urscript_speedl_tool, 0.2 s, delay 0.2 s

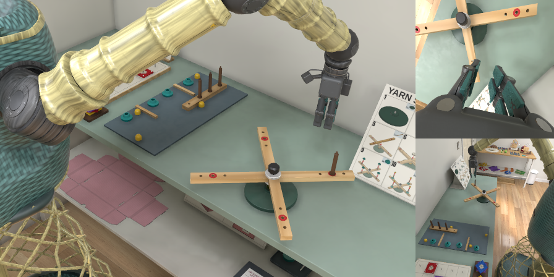R 351 869 1263, -4 100 -1, 37 2 93, 30. Base. Camera 1109, 1 60 80, 100 -2 0

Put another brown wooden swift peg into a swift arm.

speedl(in_tool([0.192, 0.164, 0.038, 0.03, -0.04, -0.82]), a=5)
rq_move(187)
set_base([0.000, 0.000, 0.00])
